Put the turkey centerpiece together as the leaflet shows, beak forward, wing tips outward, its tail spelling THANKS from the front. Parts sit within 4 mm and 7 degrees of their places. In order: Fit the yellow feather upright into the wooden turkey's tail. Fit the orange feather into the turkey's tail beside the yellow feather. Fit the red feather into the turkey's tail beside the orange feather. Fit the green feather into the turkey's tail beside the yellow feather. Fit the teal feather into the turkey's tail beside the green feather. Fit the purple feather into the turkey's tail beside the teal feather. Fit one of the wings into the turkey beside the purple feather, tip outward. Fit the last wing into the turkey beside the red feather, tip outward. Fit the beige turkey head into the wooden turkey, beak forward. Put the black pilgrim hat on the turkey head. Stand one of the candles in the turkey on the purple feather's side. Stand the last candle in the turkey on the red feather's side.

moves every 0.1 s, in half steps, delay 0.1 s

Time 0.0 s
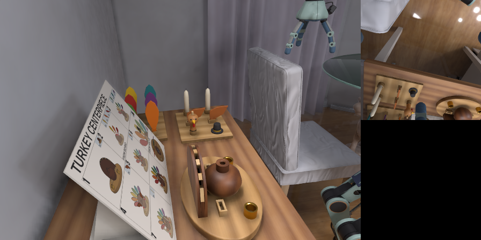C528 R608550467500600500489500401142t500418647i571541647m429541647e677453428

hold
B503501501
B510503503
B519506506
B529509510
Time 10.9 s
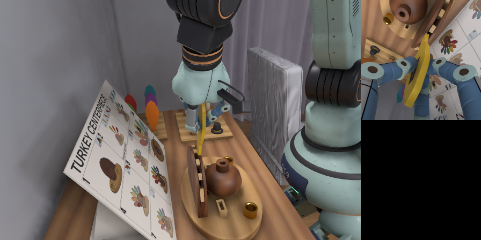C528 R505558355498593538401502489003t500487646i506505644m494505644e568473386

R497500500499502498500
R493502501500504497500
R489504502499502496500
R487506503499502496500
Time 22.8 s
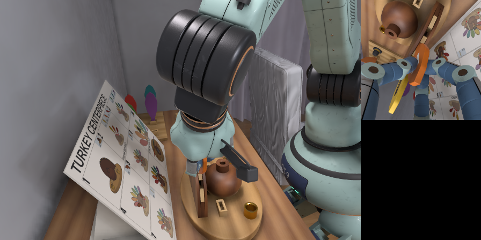C528 R505569340500586551401505491003t500488646i505505644m494505644e557483369

R500500500
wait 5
Rt500508496i494494495m506495496
R500498500t500501499i499499499m501499499
Rt500498500i501501500m498501500
Rt500496500i503502500m497502500
Rt500493500i509504501m493504501
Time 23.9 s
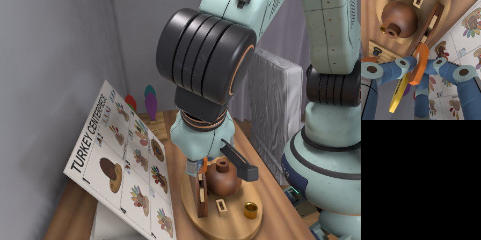C528 R505569340500586551401505491007t500485646i507506645m492506644e557483369

R499496498t500484500i516508502m485507502
R501478492t500488500i515507502m486507502
R500458484i511505501m489505501
R495444497500498500500
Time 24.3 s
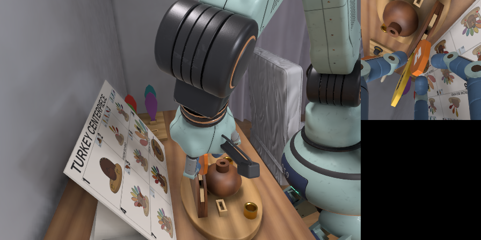C528 R505566339500586551401505491036t500471646i521513646m479513646e557483369

R486438520497496497500i503501500m497501500
R475438551496490493500
R466440571494484490500
R461450584493478485500
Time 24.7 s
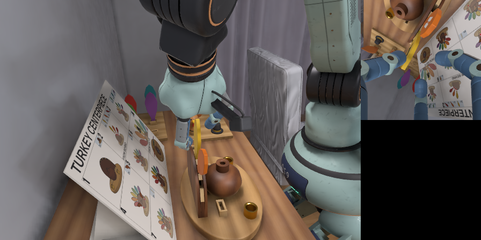C528 R501552345500587549401509485042t500471646i525515646m475514646e559480374

R459460590491472484500
R459472593490470485500
R459482596490468485500
R458490599490468485500
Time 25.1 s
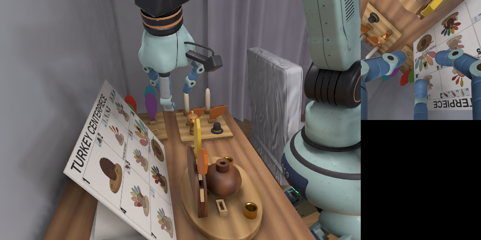C528 R492544365502590543408518465042t500471646i525515646m475514646e562476384

R457496597490468485500
R457500597490468485500
R457506597490468488500
R456512596490466488500
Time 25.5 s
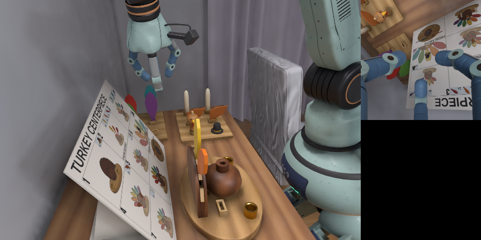C528 R483544386503594535422525442042t500471646i525515646m475514646e562474391

R456516596490466488500
R457520595488468489500
R457522595488466489500
R457526595489466491500
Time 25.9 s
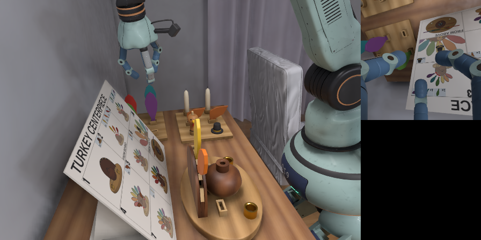C528 R473548407505596527441524423042t500471646i525515646m475514646e557477396

R459530593489466491500
R458534592488466492500
R459538590489466493500
R458542589489466493500
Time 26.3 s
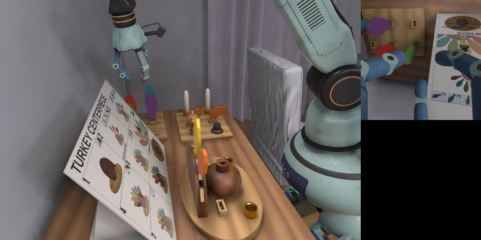C528 R464555427506598519465520409042t500471646i525515646m475514646e547482403

R458544586489466493500
R459548585488466495500
R458554583488466495500
R460558576489466496500
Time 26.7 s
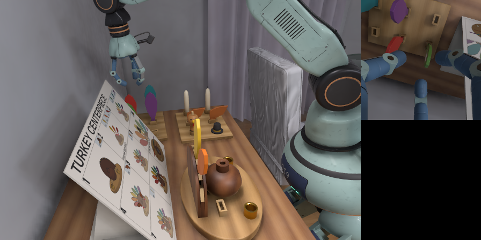C528 R455565446508599511490512401042t500471646i525515646m475514646e535493414

R464564568489468496500
R471562546490474498500
R478556527493482501500
R488532510
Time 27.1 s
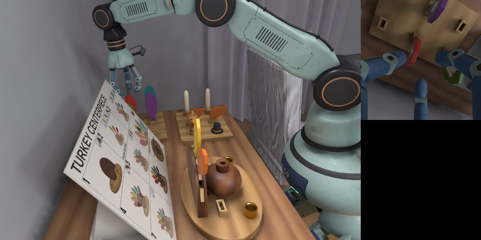C528 R447578458509599504512503401042t500471646i525515646m475514646e524510424

R497508503500498500500
hold
hold
R499526498501498502500t500505500i496497500m504497500
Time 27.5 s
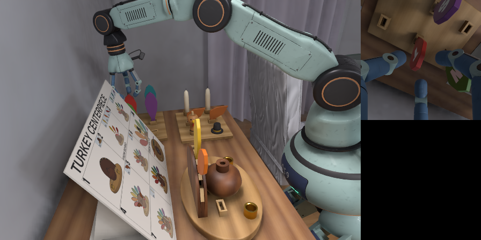C528 R446581459509600504514503401042t500471646i525515646m475514646e522513426

R497550497t500511500i490494500m510494500
R499556498
R500548500t500511500i490494500m510494500
R500534500t500502500i498499499m502499499
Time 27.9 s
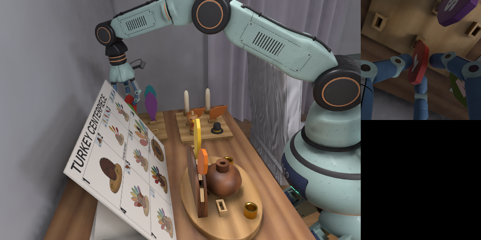C528 R446590459508600504515503401023t500481646i517510647m483510647e521514426

R502520499t500505498i493496497m507496497
R500508500t500504500i496498500m504498500
Rt500503501i498499501m502499501
Rt500497501i498499501m497502501
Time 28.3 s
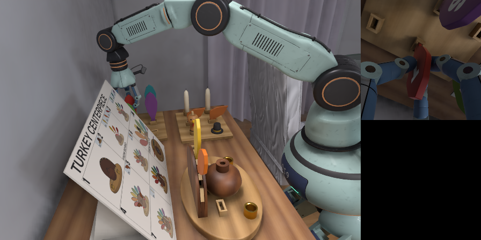C528 R446594459508600505515503401011t500486646i511507646m489507646e521515426

R500496500t500502499i497498498m503498498
R500480500t500507496i491494495m509494495
R502456499t500514494i485491491m517490491
R502432493503502500500t500513494m513492492
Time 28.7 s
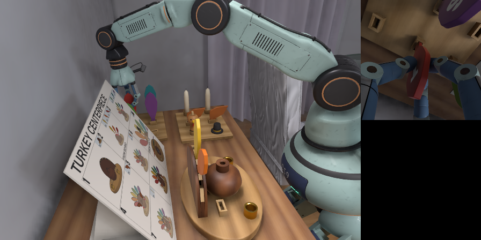C528 R446591459508600505515503401006t500486646i507506644m492506644e521515426

R504414483503504500500i490492493m509493494
R514408467506508500500
R524410451507512502500t500512494i491492494
R533422434511518504500
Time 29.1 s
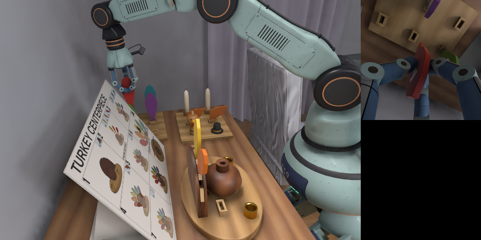C528 R448573454507599508510507401003t500487646i506505644m494505644e525507422

R540436424514524504500
R542448414517526504500i492491493m508492494
R544458410519530507500
R541468407521530509500i490492493m510493493
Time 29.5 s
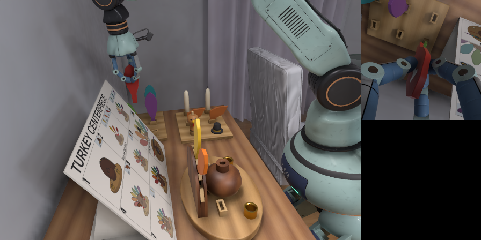C528 R457559437505598518492519402003t500487646i506505644m494505644e537491410

R541476404518530508500
R540484402516530510500
R539488401518530511500
R536494398519530513500
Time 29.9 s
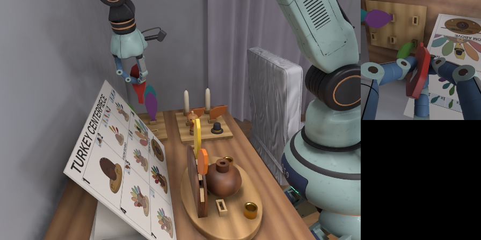C528 R466555416503595531468530410003t500487646i506505644m494505644e549481400

R534498395517530514500
R532502399517528514500
R531506397517530517500
R529510396517528517500
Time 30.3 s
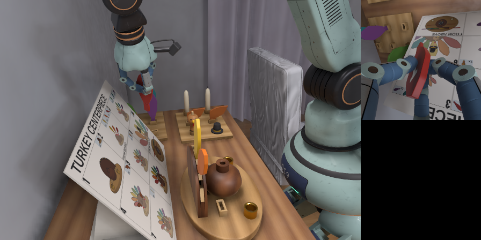C528 R473554394500590545446537425003t500487646i506505644m494505644e554478392

R528512394517528517500
R525516397516528518500
R524518395517528520500
R524522395515526521500
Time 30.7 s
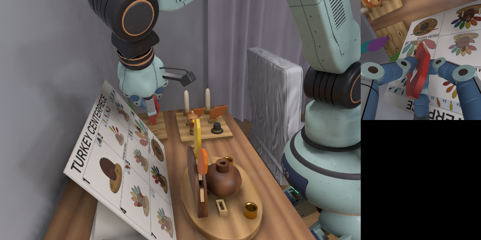C528 R479557371498583556427537443003t500487646i506505644m494505644e553481382

R524524395517524523500
R525528397517524523500
R526532398517524523500
R527536403515524524500
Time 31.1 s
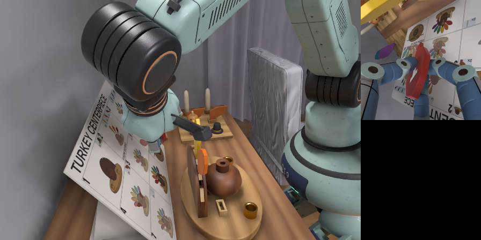C528 R485562349496574567412529462003t500487646i506505644m494505644e548489367

R533540406517522525500
R543546415517520525500
R552550429515520527500
R559548452514518525500
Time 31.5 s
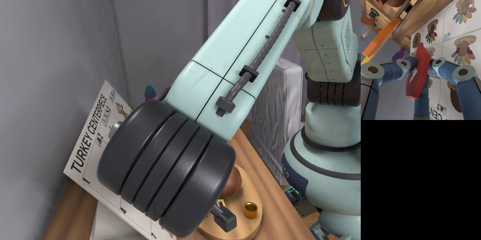C528 R493571329494564576403514480003t500487646i506505644m494505644e546502349

R562542473513514521500
R553530491507510515500
R540520500504506507500
R521510503
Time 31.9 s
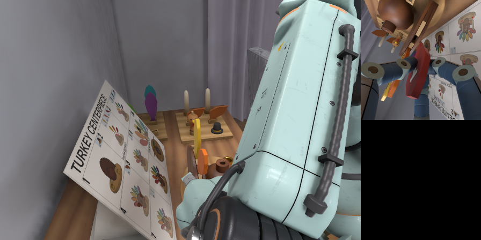C528 R505579324492557582401501490003t500487646i506505644m494505644e550507341

R507504502500502500500
hold
hold
R497500503499502498500
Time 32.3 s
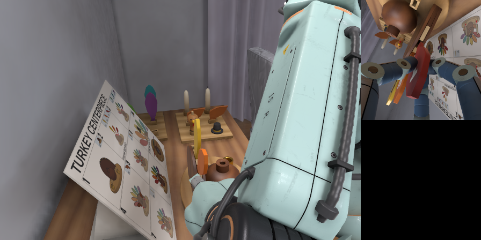C528 R507580324493557582400501491003t500487646i506505644m494505644e551507341

R494502505500506497500
R494504508502508496500
R495506510
R498506510
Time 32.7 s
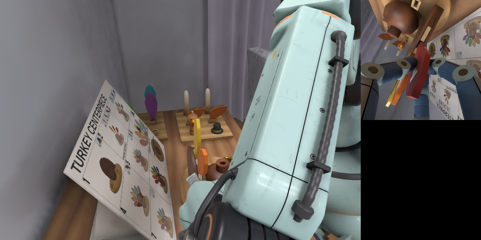C528 R506580326498557582400503495003t500487646i506505644m494505644e549508341

R501506510
R499506508
R498504510
R498504510
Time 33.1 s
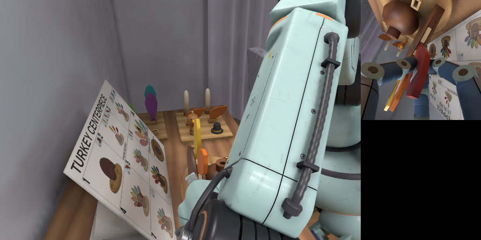C528 R506582328498557582400503495003t500487646i506505644m494505644e548508342

R499506511
R499506508
R499506508
R498506510
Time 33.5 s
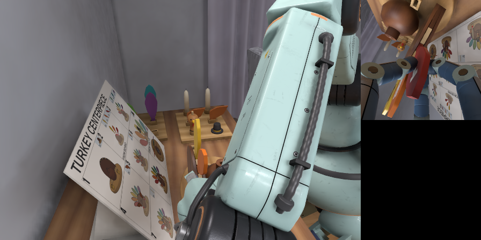C528 R506583330498557582400503495003t500487646i506505644m494505644e548507343

R499506511
R499506511
R499504508
R498502504
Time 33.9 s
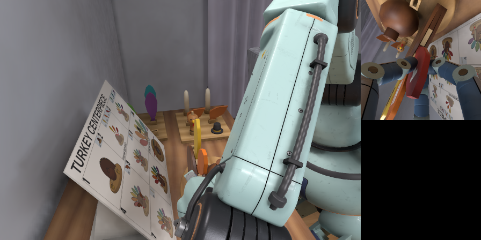C528 R505584332498557582400503495003t500487646i506505644m494505644e548506344

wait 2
Rt500511495i490493493
Rt500505498i495496497m505496497
R500500500t500499500i501500500m499500500
Rt500498500i502501500m498501500
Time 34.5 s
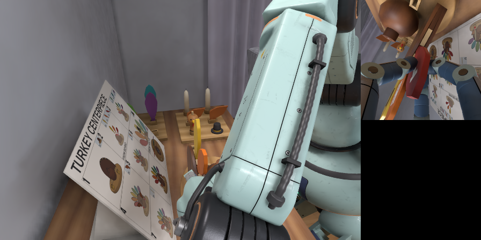C528 R505584332498557582400503495004t500487646i506505644m494505644e548506344

Rt500496500i504502500m496502500
Rt500489500i512506501m489506501
R500498497t500484500i517508502m484508502
R502484477t500489500i514507502
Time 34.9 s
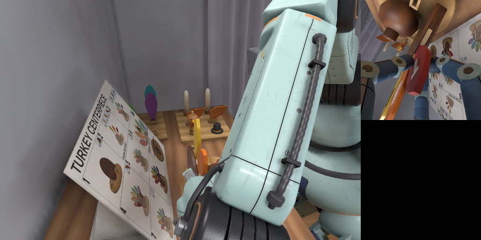C528 R505584332498557582400503495019t500479646i513509645m487509644e548506344

R505466459497498497500m491504502
R503444455491490492500i504502501
R497428463487482488500t500501500
R492422488484480485500
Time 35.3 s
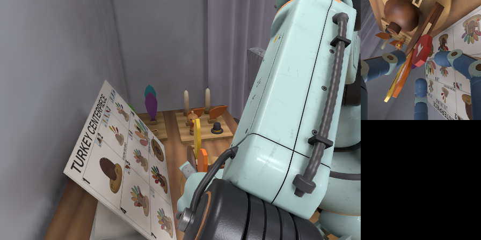C528 R506575324496561579401506490041t500470646i524514646m476514647e550506343

R489424515483480483500m499500500
R484430543483478483500
R478434564483474483500
R476444579483472483500
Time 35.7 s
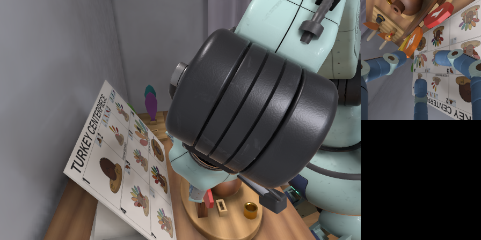C528 R503559329492571570405517472041t500471646i525514647m475514647e554494353

R475454585483472483500
R473462589484472482500
R473468589486472483500
R472474590486472483500
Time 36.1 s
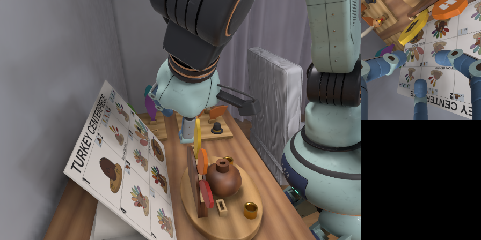C528 R497550348488581558417524450041t500471646i525514647m475514647e560480372

R470478591484472485500
R470482594484470485500
R470486594487470485500
R470490591487470485500
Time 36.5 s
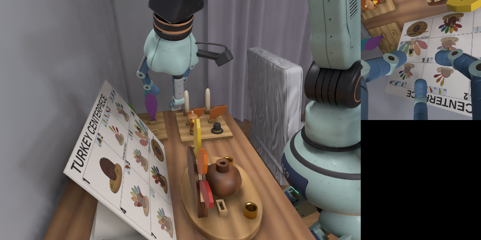C528 R490546368487588545433526430041t500471646i525514647m475514647e567473387

R468492591485468486500
R466496592487468488500
R464500594487468488500
R462504591487468488500
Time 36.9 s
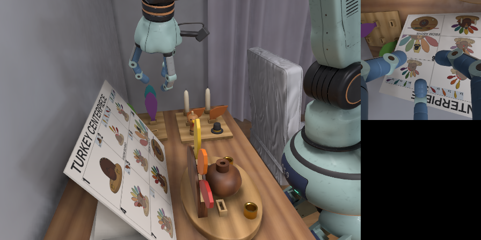C528 R483545388488594533454524414041t500471646i525514647m475514647e571471395

R462508591487468488500
R462512591488468486500
R459516590488468489500
R455522592488468489500
